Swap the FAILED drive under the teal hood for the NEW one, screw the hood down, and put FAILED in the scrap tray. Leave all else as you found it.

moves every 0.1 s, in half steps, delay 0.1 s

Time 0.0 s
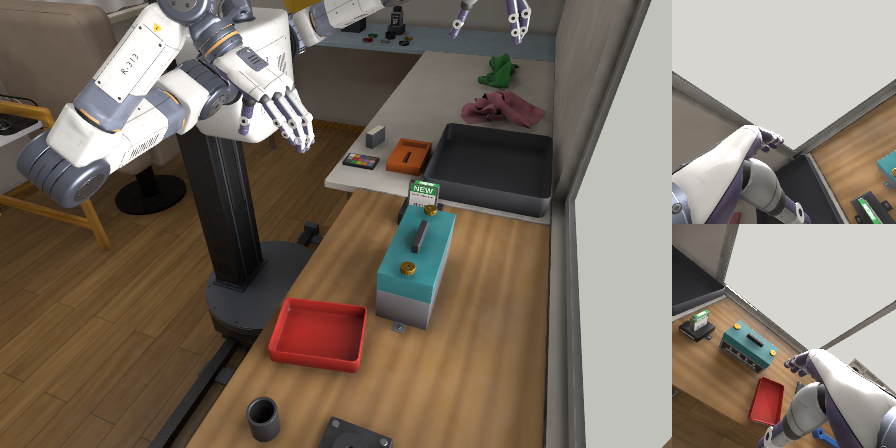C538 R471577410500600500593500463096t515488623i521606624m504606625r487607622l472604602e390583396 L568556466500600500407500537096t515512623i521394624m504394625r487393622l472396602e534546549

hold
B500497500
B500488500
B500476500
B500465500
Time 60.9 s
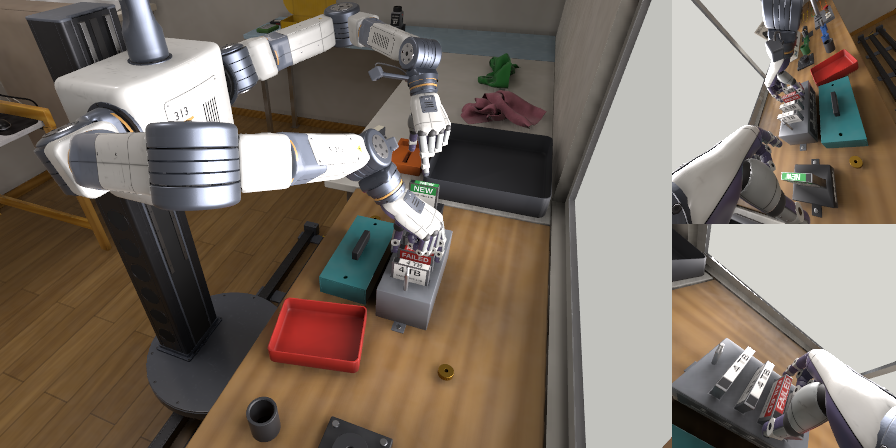C538 R533637404500600500593500463045t515505626i515586627m506544569r490540560l479540555e458559354 L542621465500600500486500599067t515509624i515398625m506457574r490460566l478461559e502572560

R500502500t500506500m500500497l500500498
Rt500504500i500496500m500500497r500500497l500500498
Rt500506500i500495500m500500497r500501498l500500498 Lt500497501i500503501
Rt501521499i502480498m500501498 Li500502501
Rt502537496i503465494m500501498l500501499 Lt500497500
Rt502538495i503463493m500501498r499501499l500501499
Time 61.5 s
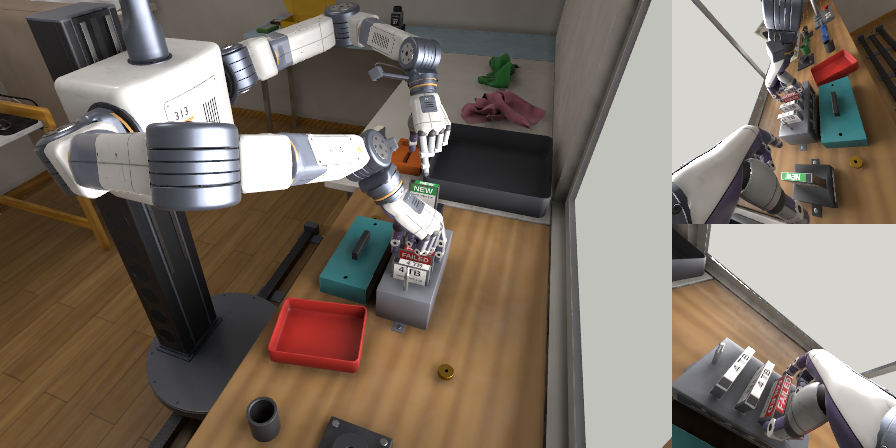C538 R533637403500600500593500462043t515506626i516585627m506544565r490541558l479540553e458559354 L542621465500600500486500599063t515507625i515400626m506457574r490460566l478461559e502572560

Rt502539493i503462492l500501499
Rr500501498l500501499
Rm500500499l500501499
Ri504462491r500501499
hold
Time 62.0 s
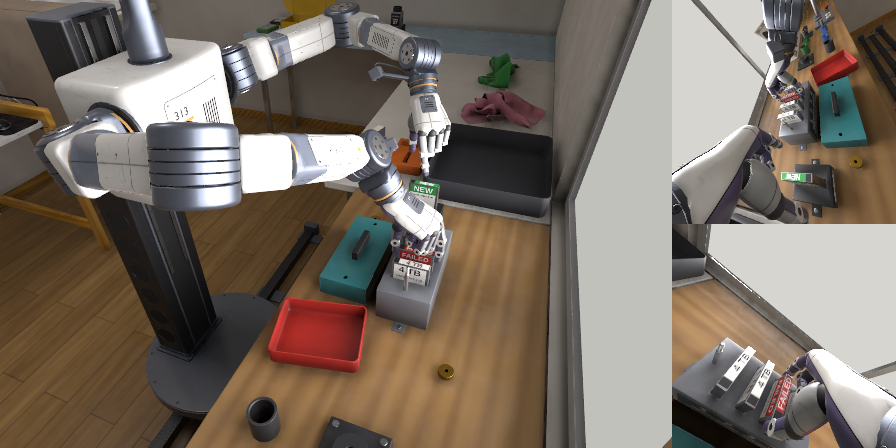C538 R533637403500600500593500462043t516506626i516584626m506545563r490542556l478542551e458559354 L542621465500600500486500599062t515505624i515400626m506457574r490460566l478461559e502572560

R500496500
R500492500
R501488502
R501480502e497484502
R501462502e491474502
R498442501
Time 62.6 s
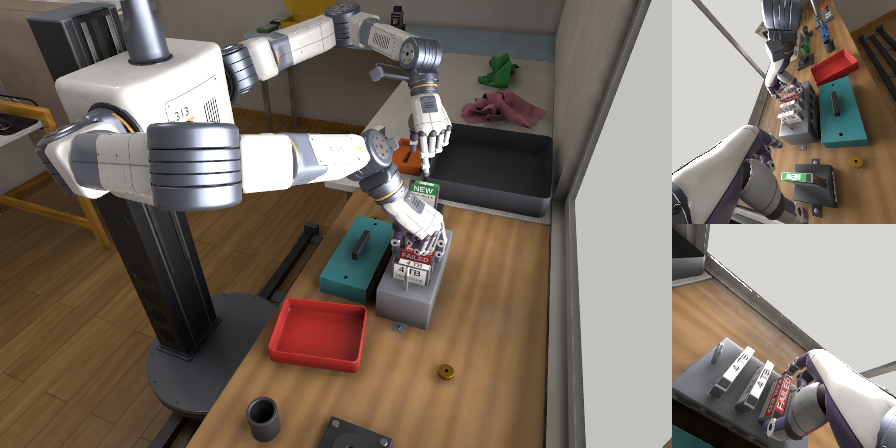C538 R533635403500600500593500462043t515506626i516584626m506545563r490543556l478542551e457556355 L542621465500600500486500599062t515505624i515400626m506457574r490460566l478461559e502572560

R498428501
R500410500
R500394500e476450501
R493386498e470446500
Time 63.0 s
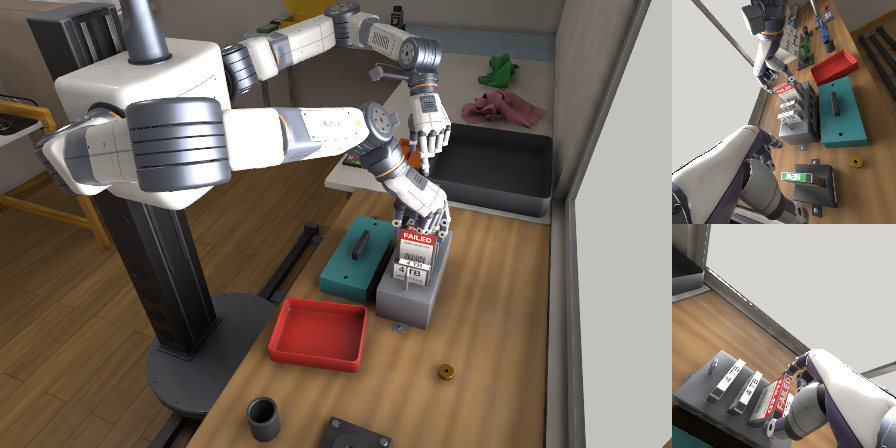C538 R533617404500600500593500463043t515506626i517584627m506545563r490543556l478542551e453549354 L542621465500600500486500599062t515505624i515400626m506457574r490460566l478461559e502572560

R465404484500498500500e453454481
R430434468500494500500t504540493i502463492e432468454 L500500500500498500500
R402466454500492500500e414482432 L502498496499482496500
R387486447500490500500e403496425 L504498495503464490500
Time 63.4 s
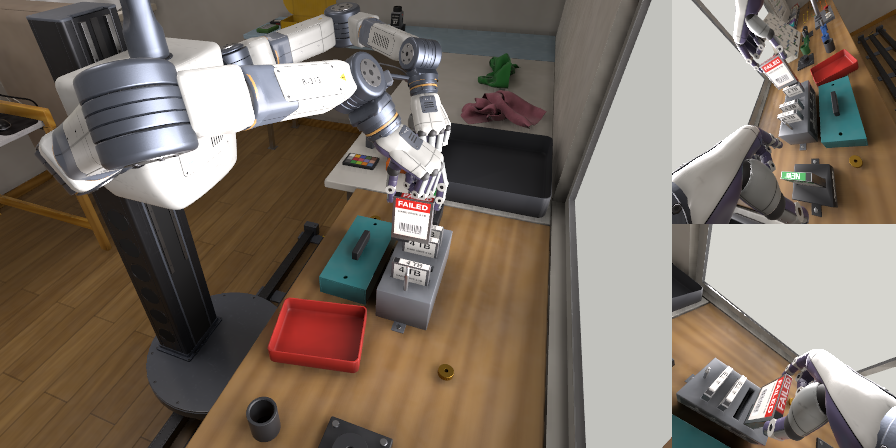C538 R522603398501600500594499465043t516506626i516584626m506545563r490543556l478542551e441542347 L542621465501600500482500598062t515505624i515400626m506457574r490460566l478461559e501572561

R380498448501490502500e396508426 L504500495505444486500
R380504448500490503500e389518426 L505500494508432484500
R383516448500488503500e386530433 L507502492510426483500
R393536451500488503500e394544440 L508504491511424484500
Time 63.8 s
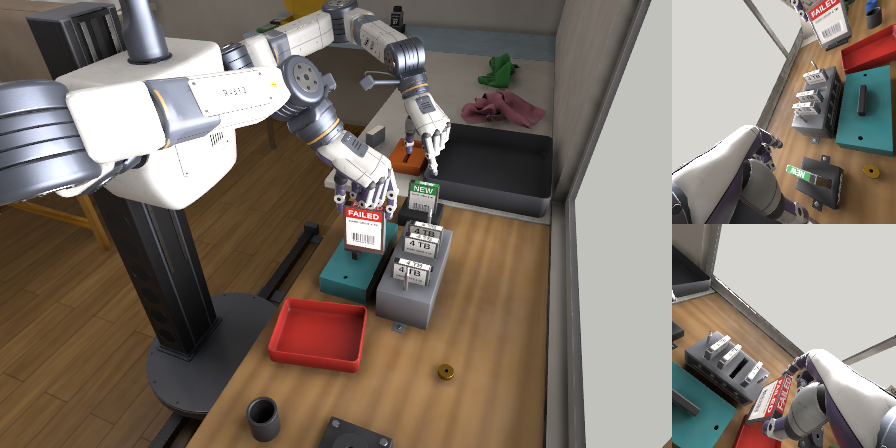C538 R502603390501600500596499471043t516506626i516584626m506545563r490543556l478542551e420545332 L544621464508599506449499586062t515505624i515400626m506457574r490460566l478461559e501567560

R423572465501488502500e428552454 L510506490512422486500
R457602480500488500500 L512512489515426486500
R484608492500490500500 L511528492513440490500
R496588498500492503500 L509540496511458494500
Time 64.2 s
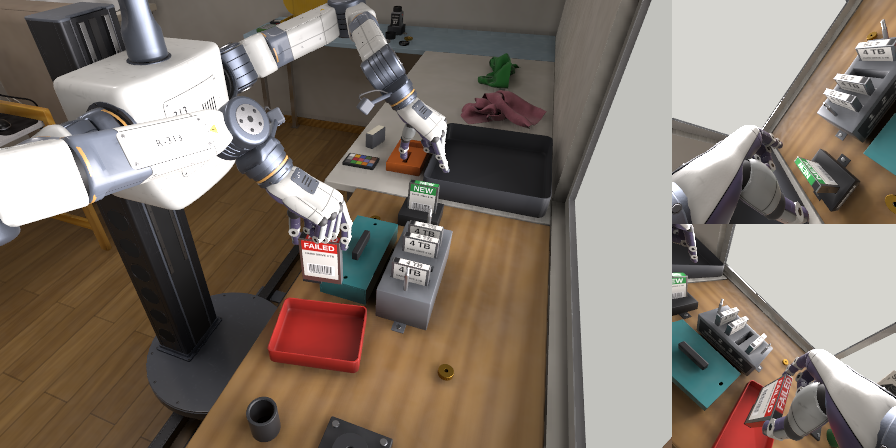C538 R488618383501600500598499479043t516506626i516584626m506545563r490543556l478542551e410556325 L545623463512598519414500550062t515505624i515400626m506457574r490460566l478461559e508563547

R500550503 L504532499506476498500
R500518503500498500500
hold
hold
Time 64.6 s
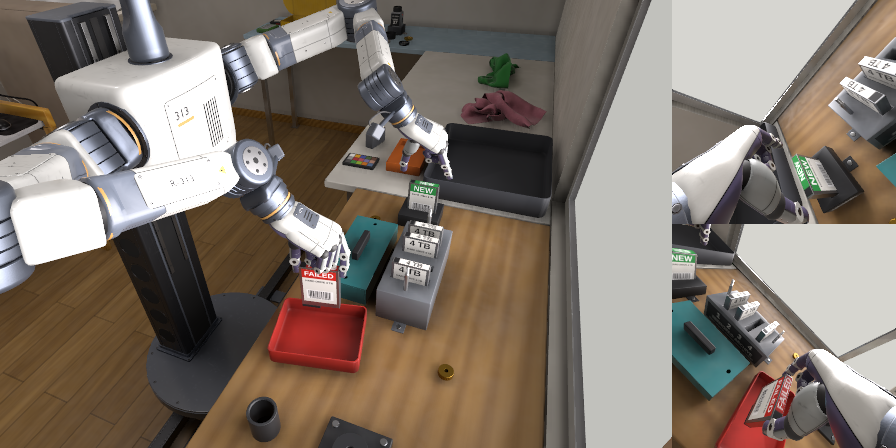C538 R488627383500600500598500482043t516506626i516584626m506545563r490543556l478542551e412559324 L546628463510597524407500537062t515505624i515400626m506457574r490460566l478461559e511563542

hold
R500508500 L500512500t500495501i500501500
R500518500 L497524500t500481502i500515503m500500498r500500498l500500498
R498530501 L497534500500498500500t500495501i500503501m500499500r500500501l501500500
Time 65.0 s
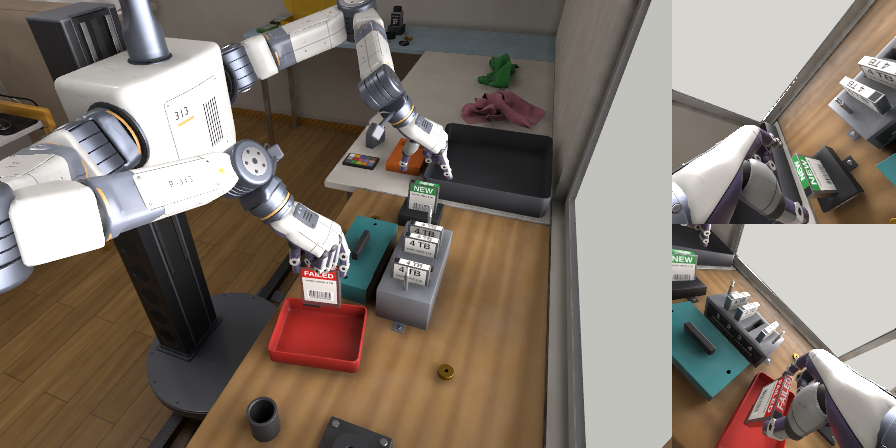C538 R488628383500600500598500482043t516506626i516584626m506545563r490543556l478542551e412560324 L546629462510597524407500537058t515502625i515402626m506457574r490460566l478461559e511565542

R501534502e513510500 L499536498t500484501i500515502m500500498r500499499l501500499
R500538500e513512500 L500538500t500510499i500493498m500500501r500500501l500500501
R500538500e513514500 L498536501t500499500i500499500m500501500
R500532500500498500500 L500534503i500498500m500500499r500500498l500500499
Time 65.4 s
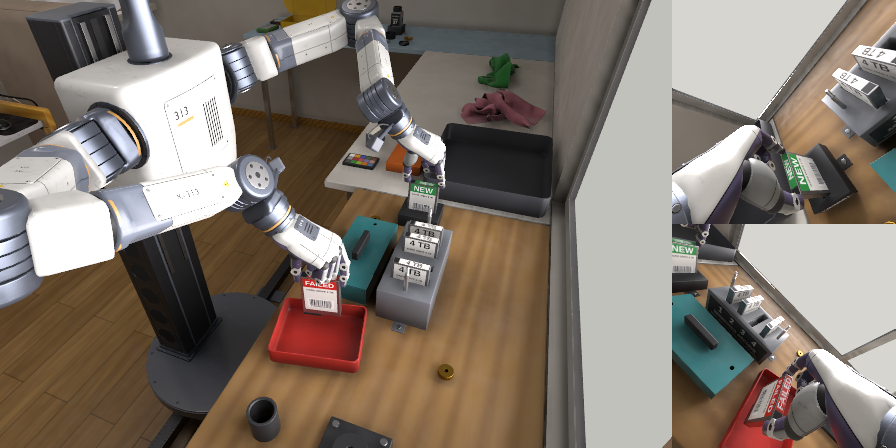C538 R488636383500600500598500482043t516506626i516584626m506545563r490543556l478542551e415563324 L546637462510597524407500536050t515497626i515407627m506457574r490460566l479461559e512568541

R501526502 L500526500i500504501m500500497l500500497
R500514500 Lt500495500i500505501m500500497r500500497
Lt500494500i500506501m500500497r500499498l500499498
L500502500t501492500i500507501r500499498
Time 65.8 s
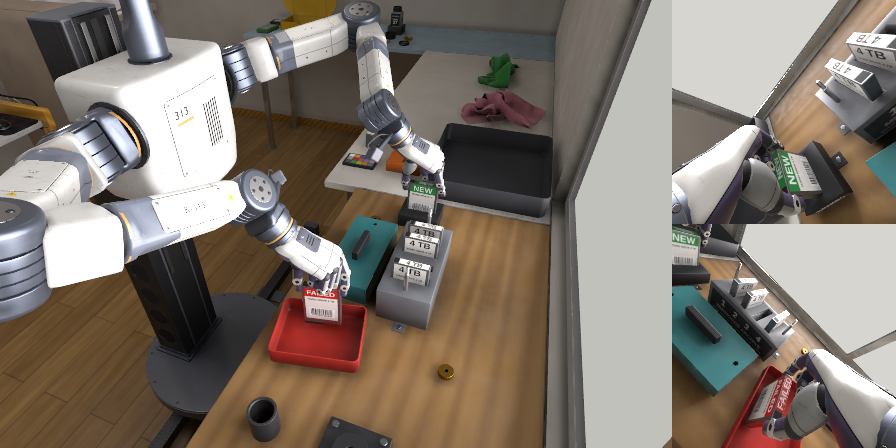C538 R488639384500600500598500483043t516506626i516584626m506545563r490543556l478542551e416565324 L546640462510597524407500537047t515494626i515408627m506457570r490460562l478460556e513569540

Lt501491500i500508501m500500498l501500499
Lt501490500i500509501r500500498l501500499
R498502491t502531496i502470495 L500502500t501488500i500509501m500499498l500500498
R495502474t501525498i501476497 L500502500500502500500t501486499i500510500m500499498r500499498
R492506456t501521499i501481498 Lt502485499i501511501m500499498r500499498l500499498
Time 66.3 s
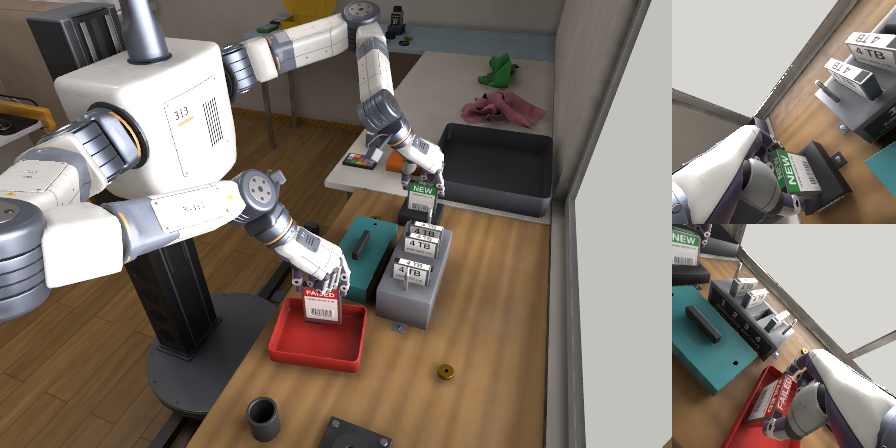C538 R488639382500600500599500483044t516506626i516584626m506545563r490543556l478542551e413565323 L546640462510597524407500537045t515493626i515411628m506456567r490459560l478460554e513569540

R490510447t501518499i501484499 Lt502484499i501511501m500500497r499499498
R490518447t500516499i500485499 Lt501484499i501511500m500500497r499499498l500499498
R491522449t500514500i500486500 Lt501486499i501511500r500499498
R492526453t500513500i501488500e458532491 Li500509500r500499498
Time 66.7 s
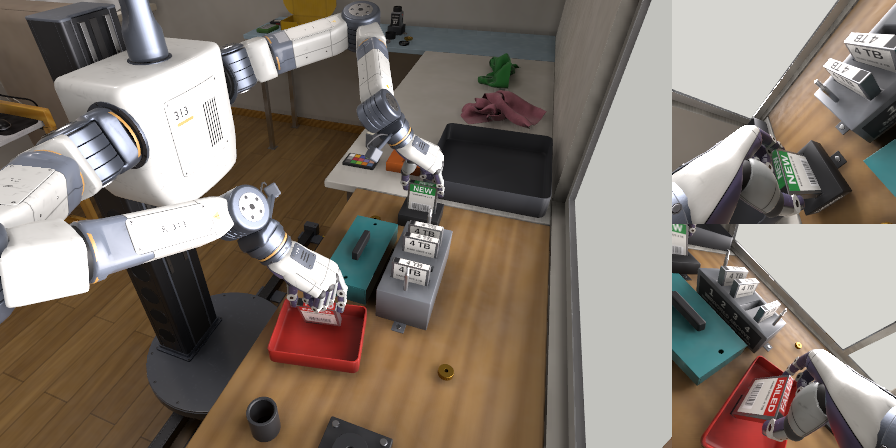C538 R486642373500600500598500483044t516505625i515585626m506545563r490543556l478542551e403569321 L546640462510597524407500537044t515493625i515412627m506456564r490458557l478459552e513569541

R493530458t500512500 Li500508500l500500499
R494532469t500514499i501486498 Lt501487499m500499499
R498536484i501486499 Lt502486499i501511500
R500540497i501487499 Lt501486499i501512500
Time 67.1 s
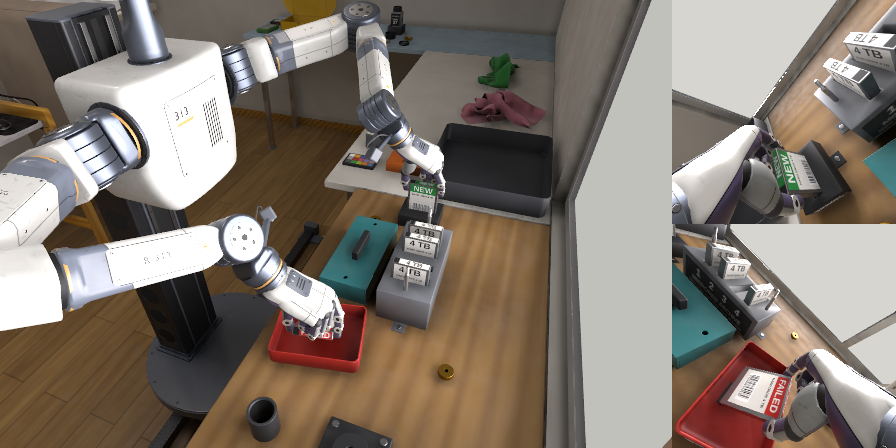C538 R485648365500600500598500483044t516505625i515585626m506545563r490543556l478542551e398574319 L546640462510597524407500537044t515491625i515411627m506455563r490457556l478458551e513570541

R500542500t500514500
R500542500i500488499 L500494500
R499542498t500513500e509528498 L500482500e497486500
R500534500t501513500e504528499 L500466500e494476502
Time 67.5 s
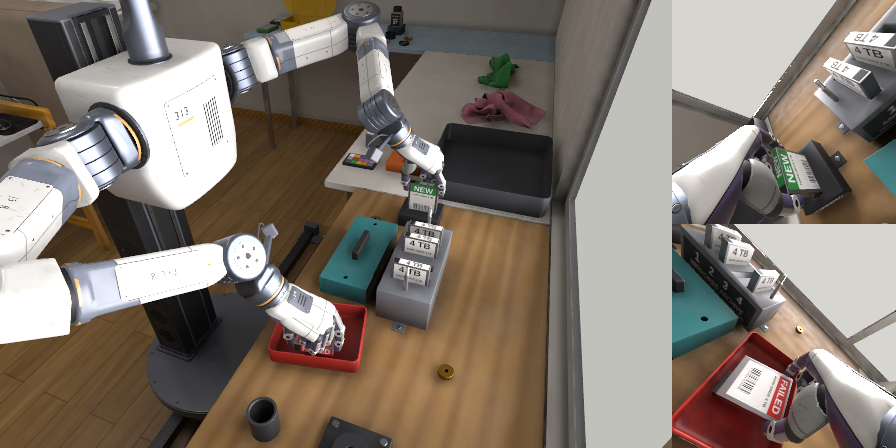C538 R485656365500600500598500483044t515505625i515585626m506545563r490543556l478542551e401578319 L546640462510597524407500537044t515491625i516411627m506455562r490457556l478458551e512569541

L500454500
L499452498
L500458500
L500472500
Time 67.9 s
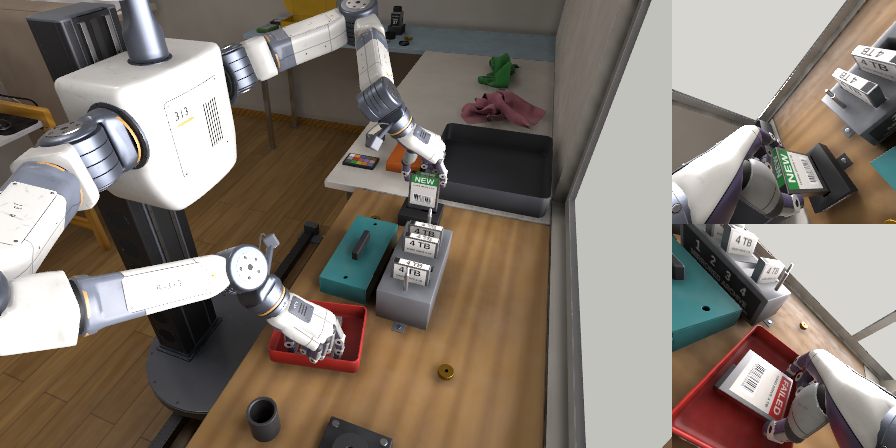C538 R485659365500600500598500483044t515505625i515585626m506545563r490543556l478542551e401580319 L546631462510597524407500537043t515491625i516411627m506455562r490457556l478458551e511565542

L500484500
hold
hold
hold
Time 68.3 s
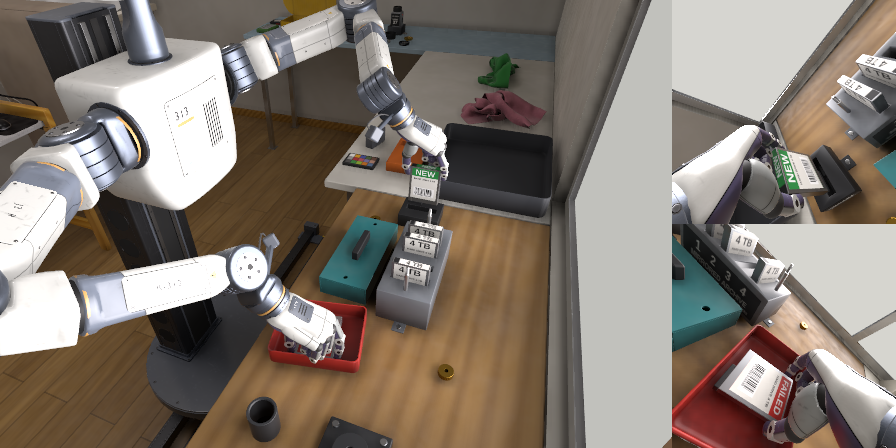C538 R485659365500600500598500483044t515505625i515585626m506545563r490543556l478542551e401580319 L546629462510597524407500537043t515491625i516411627m506455562r490457556l478458551e511564542

Rt500507500i501494500 L500466500t501478498i500520499
Rt500501500i500500501 L499430498t502473496i501525498
Rt500498500i500502500 L497396482t502472495i502526497e490452490
R498496501t500496500i500504500 L491390462t502471495i502526497e496444468
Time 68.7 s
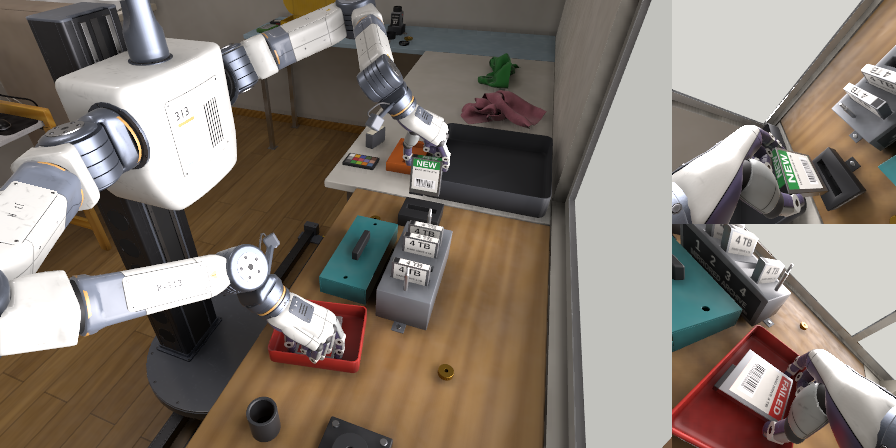C538 R485659365500600500598500483047t515504625i515587626m506545563r490543556l478542551e401580319 L546618462510597524407500537042t516490625i515412626m506455562r490457556l478458551e509559542

R500480500t500495500i500504499 L485410424t501472495i502527497e508446428
R499460498t500498500i500503500 L476444393e517456397
R502434496i500504500m500499505r500500503l501498502 L472476371e520468371
R501418492500496500500m500498507r500499504l500499503 L470490365e516480365
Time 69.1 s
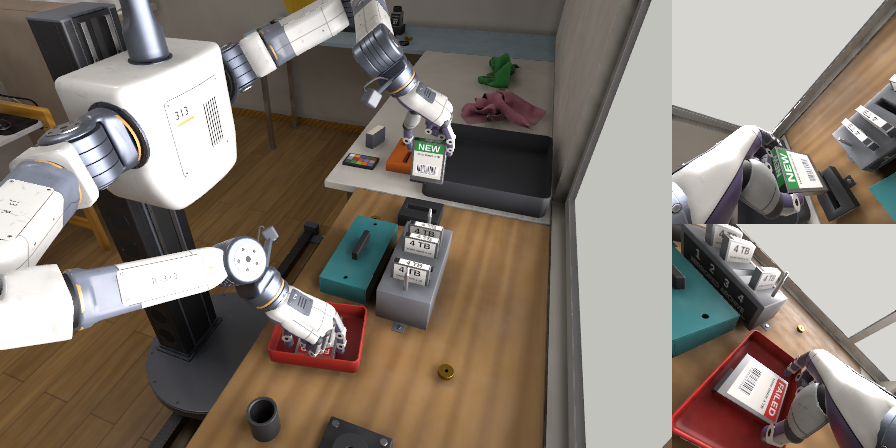C538 R485652365500600500598500483053t515500625i515592626m506544564r490542557l478541552e398578319 L542605443510597524407500537042t516490625i516411626m506455562r490457556l478458551e512550524

R503406478500488500500t500499500i500502500m500498507r500498507l500498505 L470498365e509488363
R504400459500480500500m500500506l500499503 L468500366e499494363
R506398445500472500500m500501504r500501503 L470504367e490500367
R507400440500470500500m500501503r500500502l501500502 L470512375e485510374
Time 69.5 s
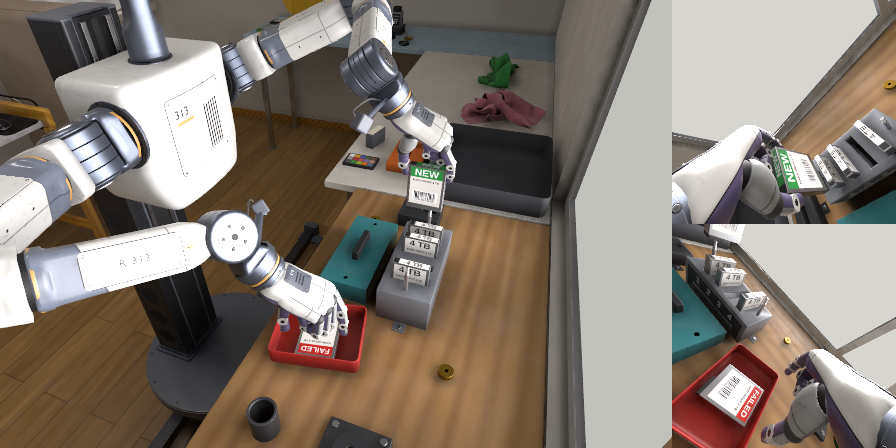C538 R486630357500600500600500497054t515499625i515594626m506543573r490541564l478540556e389573319 L535606413509597524407500537042t515490625i516411626m506455562r490457556l478458551e512549497

R507414447500472500500r500500502 L478538409e490524407
R506430458500478500500 L490566447e499534443
R503458478500486500500r500499501l500500502 L498576481
L502560496
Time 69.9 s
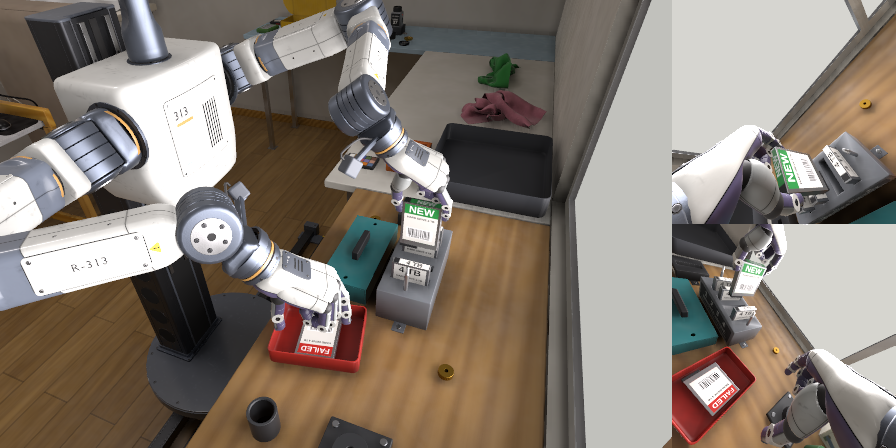C538 R487619350500600500600500510054t515499625i515594626m506544574r490541566l479539558e384571320 L533616403510597524407500537042t515490625i516411626m506455562r490457556l478458551e511554483

L498536501
hold
hold
hold
